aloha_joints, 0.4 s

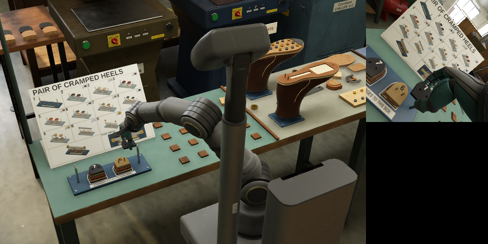R joints -66 30 -44 100 3 25 29, 520 226 121, 0 0 -100, 100 1 0, 40, tips 13 13 104, 18 66 105, 3 65 105. Torso joints 522. Base. Camera -726 586 1133, 74 -34 -59, -43 -90 -2
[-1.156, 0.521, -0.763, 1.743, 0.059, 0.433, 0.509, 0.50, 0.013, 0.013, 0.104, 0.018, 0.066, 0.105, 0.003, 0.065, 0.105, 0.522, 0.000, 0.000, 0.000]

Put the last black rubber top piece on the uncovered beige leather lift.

[-1.176, 0.658, -0.725, 1.699, 0.091, 0.379, 0.592, 0.32, 0.013, 0.021, 0.103, 0.018, 0.061, 0.105, 0.003, 0.061, 0.104, 0.522, 0.000, 0.000, 0.000]
